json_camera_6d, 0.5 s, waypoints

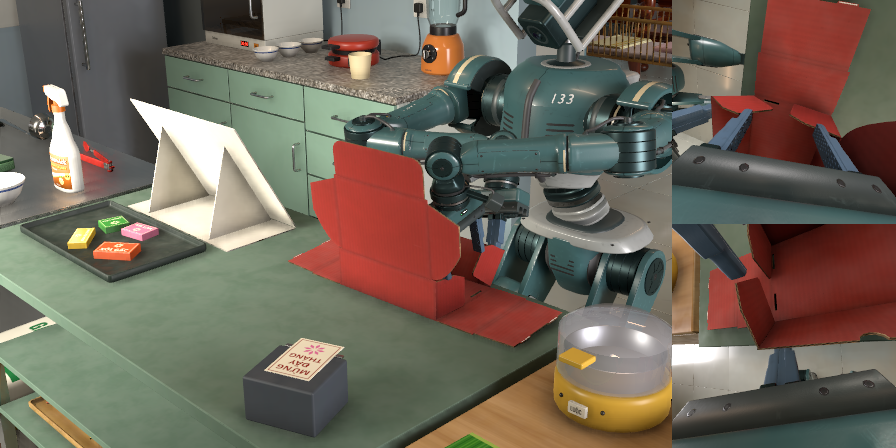R 306 54 1841, -14 97 -18, -76 1 65, 0. L 228 63 1718, 21 84 50, -69 49 -53, 85. Base. Camera 777, -3 -93 -36
{"right": {"position": [0.306, 0.054, 1.841], "rotation": [-0.638, -0.224, -0.737, -0.758, 0.013, 0.652], "gripper": 0.000}, "left": {"position": [0.228, 0.063, 1.718], "rotation": [0.688, 0.239, -0.685, -0.694, 0.492, -0.526], "gripper": 0.085}, "base": [0.000, 0.000, 0.000]}

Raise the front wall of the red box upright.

{"right": {"position": [0.285, 0.053, 1.819], "rotation": [-0.640, -0.228, -0.734, -0.756, 0.012, 0.655], "gripper": 0.000}, "left": {"position": [0.232, 0.077, 1.723], "rotation": [0.685, 0.235, -0.689, -0.684, 0.534, -0.498], "gripper": 0.087}, "base": [0.000, 0.000, 0.000]}
